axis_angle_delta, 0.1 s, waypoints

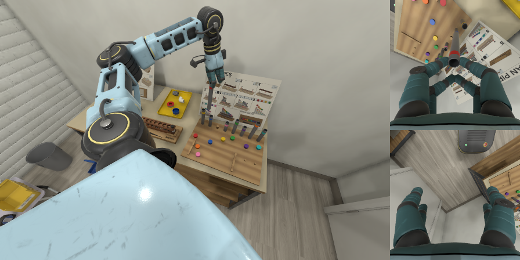R 365 -263 406, 0 0 -100, 0 100 0, 112, tips 19 -66 131, 19 66 131, -19 66 131, -19 -66 131. L 493 416 328, 20 -9 -98, 41 91 0, 13, tips 19 13 130, 19 -17 131, -19 -5 127, -19 5 128. Base. Head 52 53. Camera 99 59 663, 37 48 -80, 79 -61 0

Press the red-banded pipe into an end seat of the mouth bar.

right position: 0.0 0.0 0.0; rotation: -0.22 -0.98 -0.01 0.1
left position: -9.9 8.7 2.6; rotation: -0.05 0.07 -1.00 13.9; gripper: 0.1; thumb: 0.0 -2.3 -1.2; index: 0.0 3.7 -2.3; middle: 0.0 2.5 -1.8; ring: 0.0 -2.5 -1.7
base: 0.0 0.0 -0.1
head: -0.1 0.0
